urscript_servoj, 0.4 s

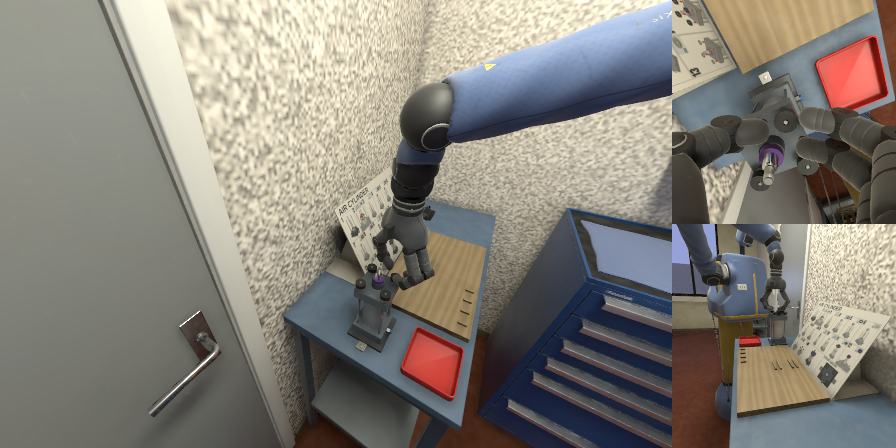R joints 128 25 -112 127 -66 24 -31, 576 -41 202, 1 0 -100, -76 -66 -1, 24, tips 0 -24 159, 15 22 160, -15 22 160. Torso joints 634. Base. Camera 144 13 619, 81 17 -56, 20 -98 0
servoj([2.2344, 0.4404, -1.9619, 2.2120, -1.1503, 0.4114, -0.5435])
rq_move(215)
set_thumb([0.000, -0.024, 0.159])
set_index([0.015, 0.022, 0.160])
set_middle([-0.015, 0.022, 0.160])
set_torso([0.634])
set_base([0.000, 0.000, 0.0000])

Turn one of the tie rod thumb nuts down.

servoj([2.2742, 0.4484, -1.9425, 2.1981, -1.1658, 0.4692, -0.5573])
set_thumb([0.000, -0.025, 0.159])
set_base([0.000, 0.000, 0.0002])
